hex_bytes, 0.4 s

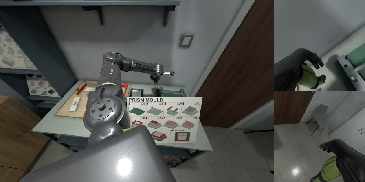R 437 224 -302, 0 100 0, 91 0 42, 96, tips 15 -12 123, 21 106 124, 4 106 125, -13 107 122, -28 104 102. L 165 499 633, -1 100 3, -13 3 -99, 23, tips 15 -28 124, 24 -66 126, 6 -66 125, -10 -40 66, -21 -39 60. Base. Head 66 43. Camera 1434, 0 68 73, 100 0 0

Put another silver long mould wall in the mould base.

8027F87FE80080080000080080080080080080080080080080080080080080080033A76F7697E68047E4C26800800800800800800800800800800800800800800800800800800800800
